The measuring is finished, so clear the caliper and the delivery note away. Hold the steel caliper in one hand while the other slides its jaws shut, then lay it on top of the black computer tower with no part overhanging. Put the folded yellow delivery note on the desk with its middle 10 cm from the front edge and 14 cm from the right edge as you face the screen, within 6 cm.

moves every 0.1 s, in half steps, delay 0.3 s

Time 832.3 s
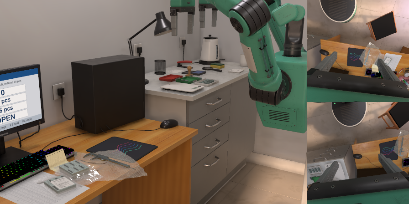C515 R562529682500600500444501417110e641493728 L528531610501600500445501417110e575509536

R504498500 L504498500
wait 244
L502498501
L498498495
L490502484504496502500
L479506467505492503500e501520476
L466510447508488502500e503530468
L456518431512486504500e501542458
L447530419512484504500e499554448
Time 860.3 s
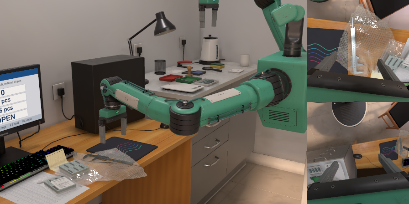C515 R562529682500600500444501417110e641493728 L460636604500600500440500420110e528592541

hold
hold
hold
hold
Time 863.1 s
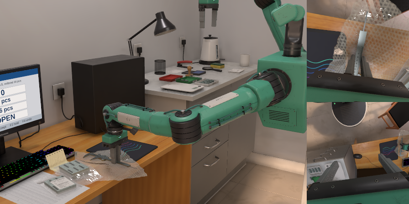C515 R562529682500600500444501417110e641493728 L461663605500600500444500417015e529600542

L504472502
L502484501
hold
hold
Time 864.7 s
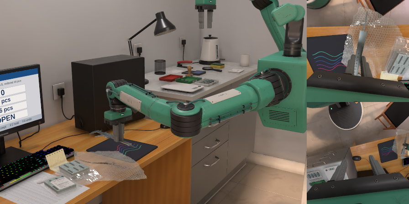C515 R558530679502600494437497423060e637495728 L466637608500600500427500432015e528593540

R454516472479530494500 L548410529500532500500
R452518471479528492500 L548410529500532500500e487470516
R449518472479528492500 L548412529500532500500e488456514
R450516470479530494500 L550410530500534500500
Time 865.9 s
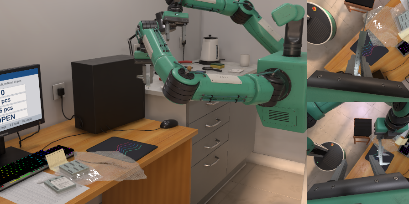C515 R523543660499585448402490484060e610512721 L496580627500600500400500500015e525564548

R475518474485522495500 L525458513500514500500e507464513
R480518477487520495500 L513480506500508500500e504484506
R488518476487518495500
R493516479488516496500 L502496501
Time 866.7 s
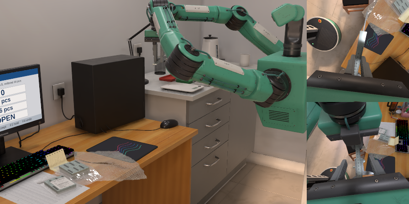C515 R509552648485571431402499521060e604519721 L506561633500600500403500524015e527547552

hold
hold
hold
R504496500
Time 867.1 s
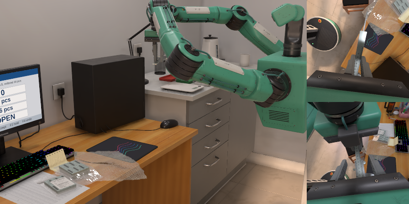C515 R508552647483569430403500524060e605519722 L506561633500600500403500524015e527547552

R507496499
hold
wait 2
R500514496
R497530492
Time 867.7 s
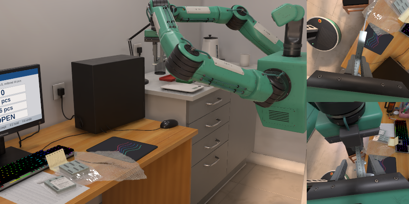C515 R509552647483569430403500524060e605519722 L506561633500600500403500524015e527547552

R495538488
R496534489500502500500e487512491
R497526492
R500516496
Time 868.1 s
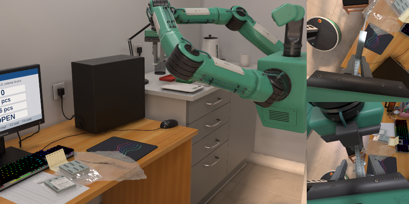C515 R508556646483569430403500524060e604520722 L506561633500600500403500524015e527547552

R503510499
hold
hold
R504496500500500500460
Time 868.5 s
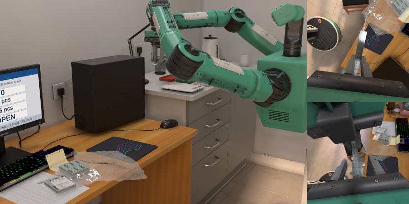C515 R507562644483570430403500524060e602522721 L506561633500600500403500524015e527547552

R504496500500500500460
R503498499500500500460
R504498500500500500466
R505498503
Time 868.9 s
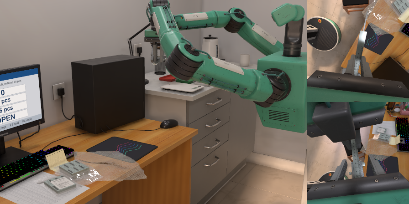C515 R507563644483570430403500524052e602522721 L506561633500600500403500524015e527547552

R507498513
R510498525
R512498533
R512498533
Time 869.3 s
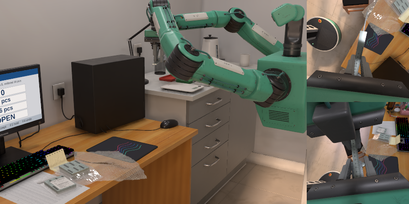C515 R507563644483570430403500525033e602522721 L506561633500600500403500524015e527547552

R512498530
R510498525
R509498518
R506498514
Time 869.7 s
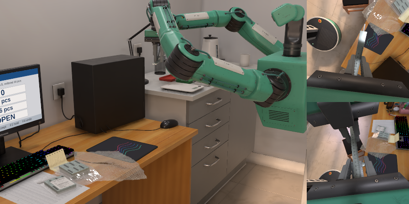C515 R508563651483570430403500525033e604521726 L506561633500600500403500524015e527547552

hold
hold
hold
R506496505502500501527
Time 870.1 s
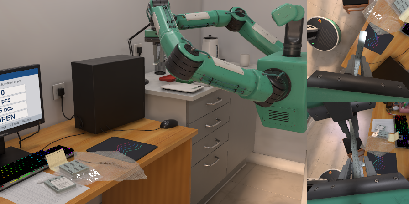C515 R509563654483569430403500525033e605521729 L506561633500600500403500524015e527547552

hold
hold
hold
R504492509
R509478522e506496505
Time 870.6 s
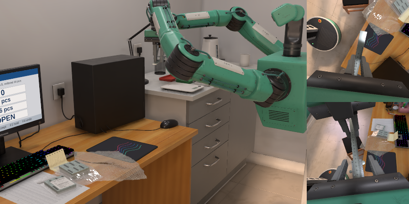C515 R510562654482570431403500525060e606521730 L506561633500600500403500524015e527547552

R520460541e520486519
R537448559e536478536 L506496501502500501500
R559452565e551474550 L499496511
R575462565e565472557 L487498529503504504500e500482518
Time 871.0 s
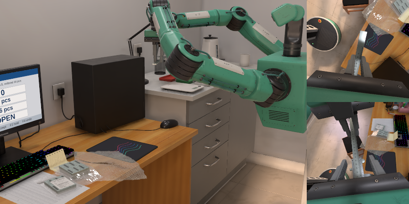C515 R510561656482570431403500525060e607520730 L506561633500600500403500524015e527547552

R584474560e572474561 L474500552504506509500e503462530
R589480558500498500500e575478560 L461498572505508512500e497458546
R593484556e579482558 L452498586507510513500e487468561
R591486555e582486555 L448500590508512515500e483480570
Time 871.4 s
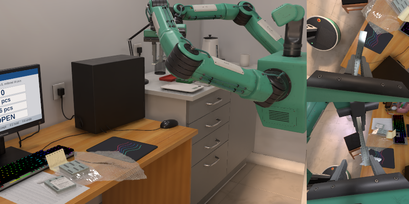C515 R521551670482570431403500525060e619513741 L504561635499600501403499525015e527545554

R589486554e579492551 L447500592508512515500e481488573
R587486553e579496547 L447500592508512515500e482492576
R576488545 L449500593508512515500e484494577
R555490532 L448500595510512516500e486494580
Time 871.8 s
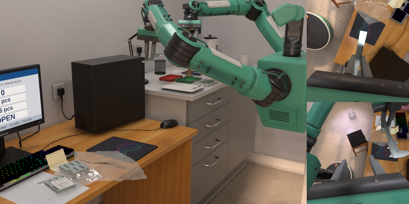C515 R540548682482569430403500525060e638508754 L494562653490599505406489531015e526538565

R533494519 L448500595510512516500
L447498592507512517500
R504498500 L447500592508512515500
L448498595508512515500
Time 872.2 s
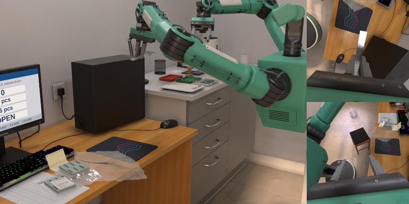C515 R555545692482569430403500525060e653508763 L482563673481597512410478538015e522536582

L448498595508510515500
L450498594508510515500
L449498593508512515500
L449498593510512516500
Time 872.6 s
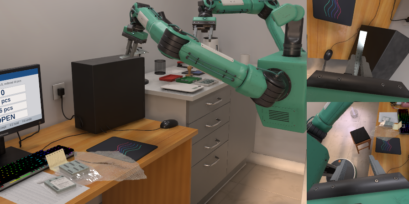C515 R557545693483570430403500524060e655508763 L470563693472594519417466545015e521537600

L452502586508512515500
L459506573507510513500
L469514554504506509500
L477528533
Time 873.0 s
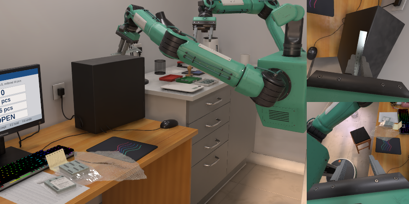C515 R557545693483570430403500524060e655508763 L458563713464589526425455549015e523540621

L482530518
L489524508
L496514504
L499510502502500501500
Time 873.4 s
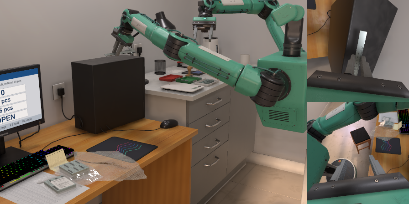C515 R557545693483570430403500524060e655508763 L450567725459586530431450552015e527545637

L500506500
hold
hold
hold
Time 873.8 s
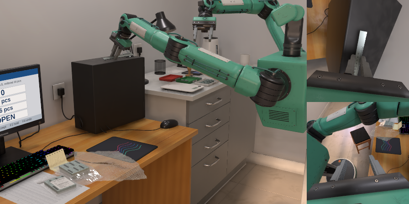C515 R557545693483570430403500524060e655508763 L448572727459586531431449551015e527548640

hold
hold
R501498498
hold
R501500498
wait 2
L504500497499500502512
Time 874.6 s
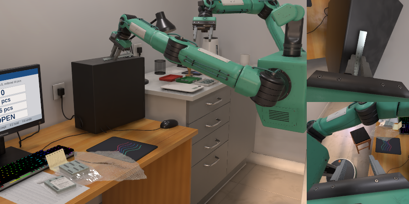C515 R557545693483570430403500524060e655508763 L447572727460586531431449551015e527549640

hold
hold
R501498498
L504502497498500499519
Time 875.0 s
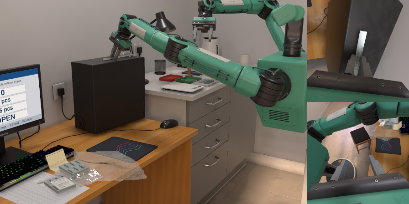C515 R557545693483570430403500524060e655508763 L447572727459586531431448551025e527548640

L511488492e508488502
L521476481496500498500e502480487
L523450460491500500500
L519442440486500502500
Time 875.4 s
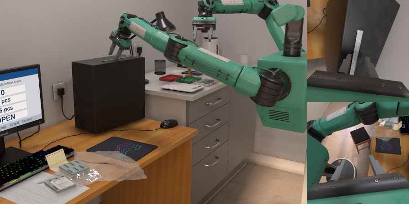C515 R557545693483569430403500524060e654508763 L447570727459585531431448551044e527548640

L498466419483500503500
L473494403483498503500
L459508394481498502500e483498449
L457508393481500502500e487498451
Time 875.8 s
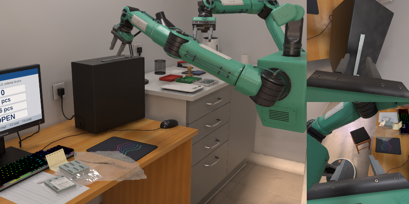C515 R557545693483569430403500524060e655508763 L450562720458587526431451554045e527541634

L462510393482500504500e484500447
L463516396482500504500
L464524399481498502500
L464536403481498502500
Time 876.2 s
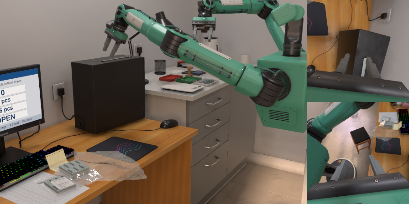C515 R557545693483570430403500524060e654508763 L443563698457589514432458560045e523540620

L465546406480500504500
L467554410480500504500e487520455
L468562417480498504500e490522462
L472570423480498504500e488528467
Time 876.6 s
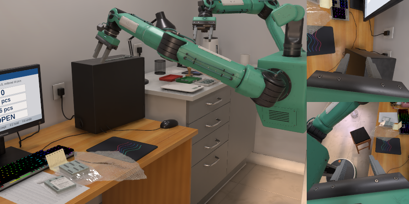C515 R557545693483570430403500524060e654508763 L434568676454589501432465565045e519542607

L473576428483500503500e487534469
L474578431483500503500e489534472
L476578432483498503500
L477578435483500503500
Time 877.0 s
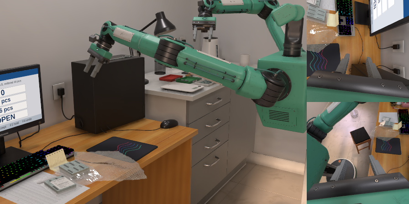C515 R557545693483570430403500524060e654508763 L427582657452587488433473569045e517547597

L476578432483500503500
L475578434482500504500
L476578432480498504500e491536495
L477578435483498503500e494530499
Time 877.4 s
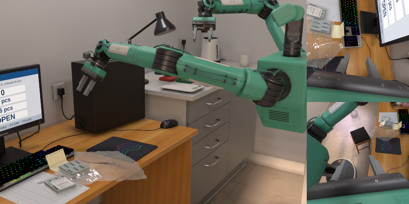C515 R557545693483570430403500524060e654508763 L420600642451584477433481572045e515554589

L477576435483500503500e495536497
L475576434483500503500e492544503
L475574434482500504500
L479570440484500505500
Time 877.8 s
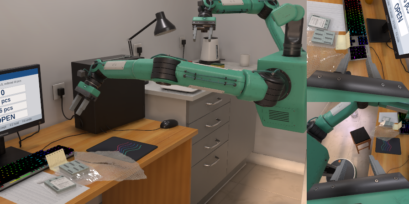C515 R557545693483570430403500524060e654508763 L414618628449579465433489574045e513561586

L485554454487500503500
L491534469491500500500
L498512486
L502500496499500502500
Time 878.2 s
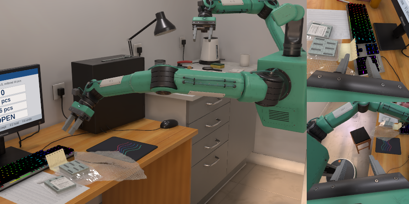C515 R557545693483570430403500524060e654508763 L409635613447572456433497575045e512570585

hold
hold
L499510497500492500500
L495524493500482500500
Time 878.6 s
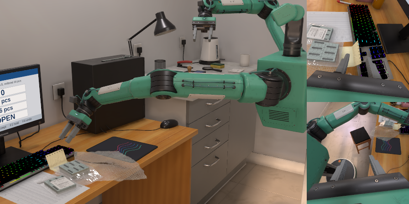C515 R557545693483570430403500524060e655508763 L407640609447570453434500575045e511573585

L492532489500478500500
L491532487500480500500
L492528485500486500500
L495524484
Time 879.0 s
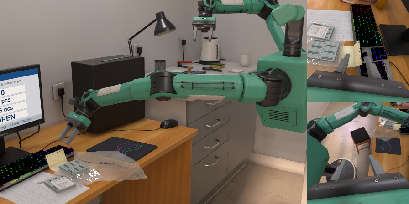C515 R557545692483570430403500524060e654508763 L406643608450570449429500570045e511576590

L496518482
L496514485
L500508491
hold
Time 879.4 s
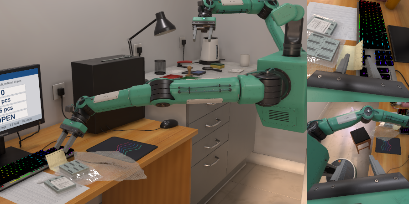C515 R557545693483570430403500524060e654508763 L404650605456571444422500562045e511585599

hold
L504494500500500500460
L503496499500500500460
L504496500500500500463
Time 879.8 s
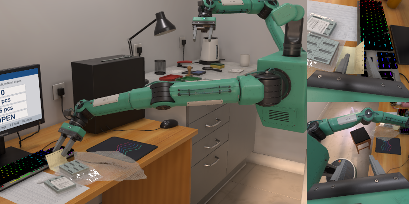C515 R557545693483570430403500524060e655508763 L403653603456571444422500562045e511588600

hold
hold
hold
hold
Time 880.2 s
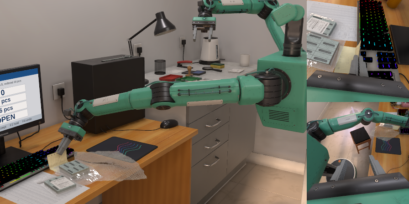C515 R557545693483570430403500524060e654508763 L403653603456571444422500562002e511588600

L504476500
L506452501
L513428506502506501500
L522418513500512500500
L536412522500522500500e506426431
